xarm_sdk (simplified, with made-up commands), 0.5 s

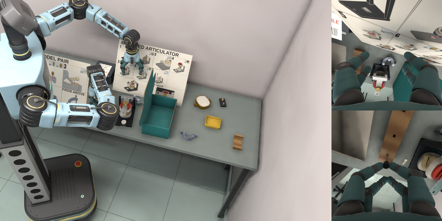R 325 51 920, -1 -5 -100, 98 -18 0, 8, tips 19 -13 131, 19 11 131, -19 7 131, -19 -5 131. L 535 193 991, 1 -1 -100, 98 -20 1, 72, tips 19 44 131, 19 -45 131, -19 -45 131, -19 44 131. Base. Camera 264 -1050 2193, 24 59 -77, 96 -28 8
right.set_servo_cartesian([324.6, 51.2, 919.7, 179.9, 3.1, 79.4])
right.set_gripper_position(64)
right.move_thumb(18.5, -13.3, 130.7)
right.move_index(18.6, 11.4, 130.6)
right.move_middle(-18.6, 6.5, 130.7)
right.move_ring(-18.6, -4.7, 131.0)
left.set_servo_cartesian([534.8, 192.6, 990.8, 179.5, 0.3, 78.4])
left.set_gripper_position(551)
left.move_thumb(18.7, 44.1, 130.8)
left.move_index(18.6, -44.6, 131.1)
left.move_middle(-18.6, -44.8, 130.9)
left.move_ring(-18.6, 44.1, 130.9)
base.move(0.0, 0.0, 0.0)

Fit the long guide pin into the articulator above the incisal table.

right.set_servo_cartesian([324.3, 51.2, 929.7, 179.9, 3.1, 79.4])
right.set_gripper_position(0)
right.move_thumb(18.5, 5.5, 121.8)
right.move_index(18.6, -16.0, 115.1)
right.move_middle(-18.6, -19.0, 114.0)
right.move_ring(-18.6, 22.0, 113.3)
left.set_servo_cartesian([534.6, 192.6, 990.9, 179.5, 0.2, 78.4])
left.set_gripper_position(547)
left.move_thumb(18.7, 43.8, 130.9)
left.move_index(18.6, -44.2, 131.2)
left.move_middle(-18.6, -44.4, 131.0)
left.move_ring(-18.6, 43.7, 131.0)
base.move(0.1, -0.2, 0.0)
